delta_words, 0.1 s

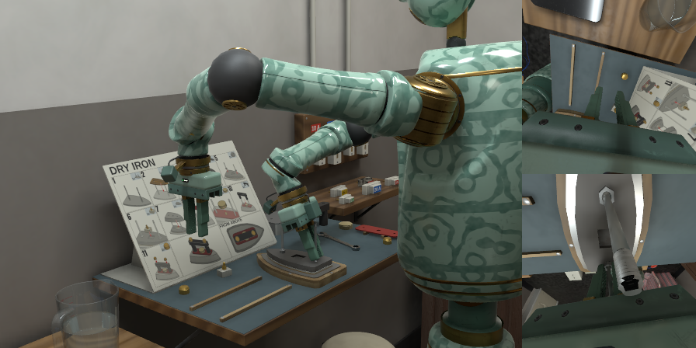R 110 471 1353, 34 92 -20, 49 1 87, 12. L -141 373 1242, 1 100 0, -76 0 65, 24. Base. Camera 525, -1 21 98, 100 3 0

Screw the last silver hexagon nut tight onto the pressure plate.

R left 2 cw 27 close 4 L left 1 down 1 tipaway 0 B500500500
